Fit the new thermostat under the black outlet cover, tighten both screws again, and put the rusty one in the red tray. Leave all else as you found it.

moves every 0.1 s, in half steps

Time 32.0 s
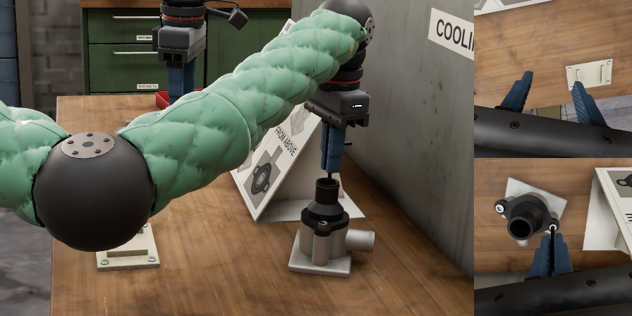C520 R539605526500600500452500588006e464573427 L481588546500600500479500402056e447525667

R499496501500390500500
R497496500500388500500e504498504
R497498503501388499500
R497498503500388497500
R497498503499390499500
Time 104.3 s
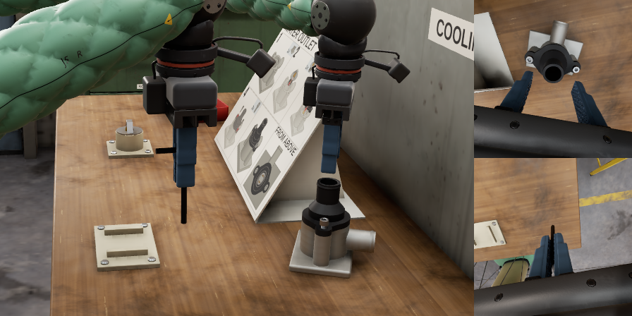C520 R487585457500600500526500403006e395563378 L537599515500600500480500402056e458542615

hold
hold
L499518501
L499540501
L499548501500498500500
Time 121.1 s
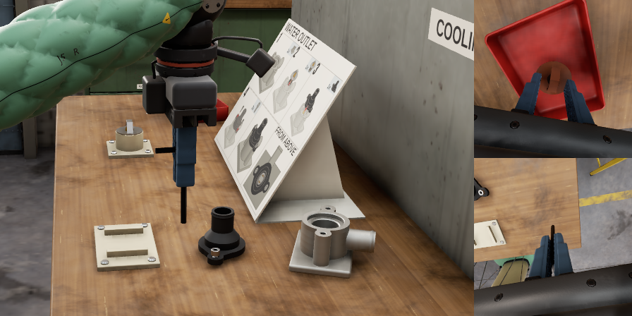C520 R487585457500600500526500403006e394564378 L479625696500600500402500520034e366561754

hold
hold
L499464501
L496430498
L489412483
L481416461
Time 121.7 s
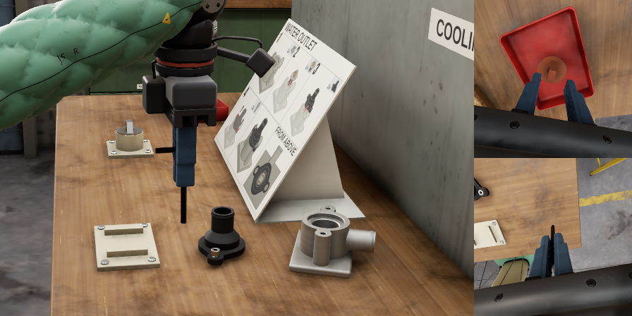C520 R487585457500600500526500403006e394564378 L478611693500600500402500520034e366558754

L471442432
L464474411500500500506e530488489
L459494402e536492486
L459498402e535490487
L456500399499502501500
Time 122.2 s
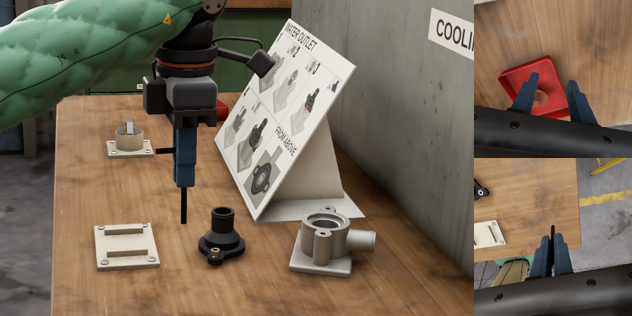C520 R487585457500600500526500403006e394563378 L469606670500600501402500520040e371554752

L456498399
L458498400
L459498402
L459498402e559488470
L459498402
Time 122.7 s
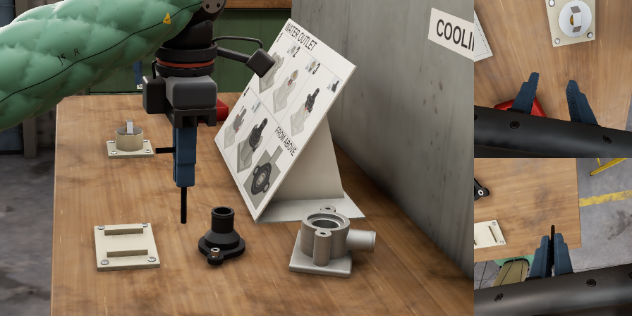C520 R487585457500600500526500403006e395564378 L458606643500600500402500521040e383552746

L460496406
L464498416
L474510445
L484518471
L491514490
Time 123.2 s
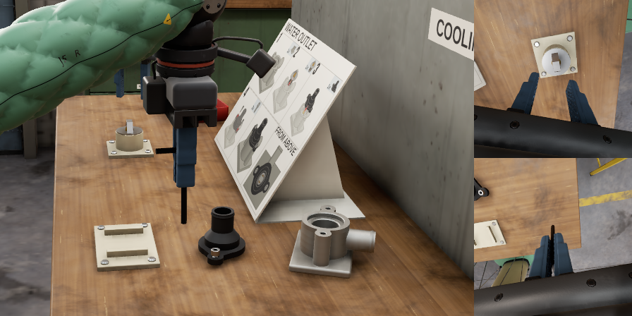C520 R487585457500600500526500403006e395564378 L452609627500600500402500521040e394551740

L496504498499502499500
hold
hold
hold
hold
L499498501
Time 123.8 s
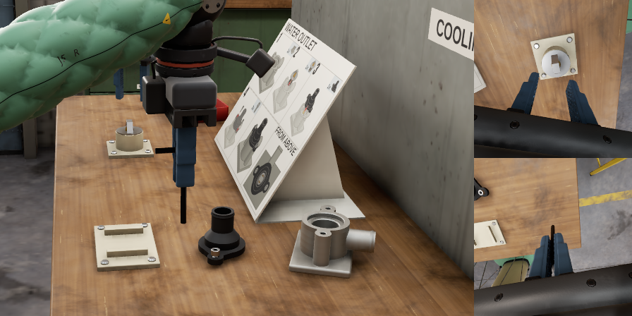C520 R487585457500600500526500403006e395564378 L452609627500600500402500521040e395552740

hold
L499498501
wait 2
L496508501500478500500e506500497
L493518498500456500500e509500495
L490526498500450500500
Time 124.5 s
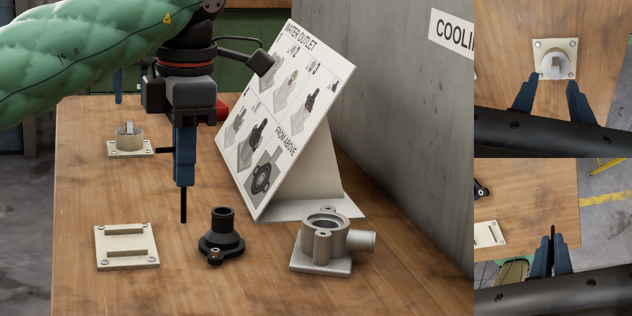C520 R487585457500600500526500403006e395563378 L451612627500600500400500501040e395551740

L490530498500454500500
L494536500500470500500
L497542500500486500500
L496538501
L497526503500500500460
